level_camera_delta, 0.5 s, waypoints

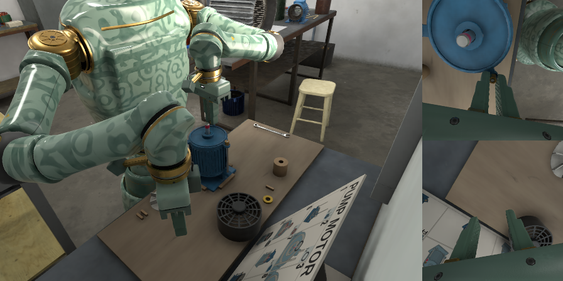R -80 401 316, -1 100 1, -17 -1 99, 39. L -19 387 649, 1 100 0, -67 0 74, 10. Base. Camera 553, -3 58 81, 100 5 0

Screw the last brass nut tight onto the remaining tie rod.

R500500500 L500500500500500500515 B500500500
